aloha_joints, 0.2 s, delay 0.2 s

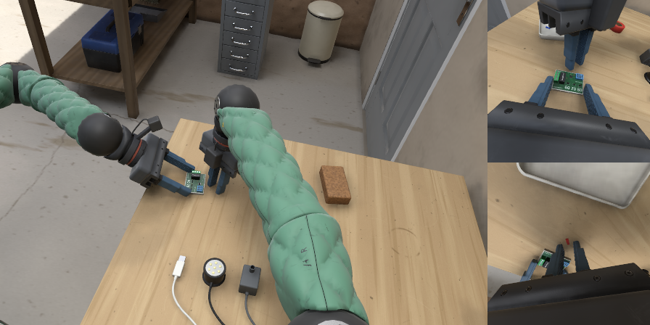R joints 99 25 -100 100 -75 87 61, 713 28 14, -17 -4 -98, 23 -97 0, 19. L joints 51 48 -59 138 -150 68 49, 658 69 16, 71 -44 -54, -53 -85 0, 59. Torso joints 469. Camera 413 -470 686, 42 57 -71, 86 -50 11
[0.886, 0.839, -1.028, 2.401, -2.617, 1.191, 0.854, 0.54, 1.720, 0.428, -1.745, 1.750, -1.308, 1.518, 1.060, 0.17, 0.469]

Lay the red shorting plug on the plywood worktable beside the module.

[0.886, 0.839, -1.028, 2.402, -2.617, 1.191, 0.855, 0.45, 1.739, 0.429, -1.731, 1.749, -1.296, 1.536, 1.052, 0.18, 0.469]
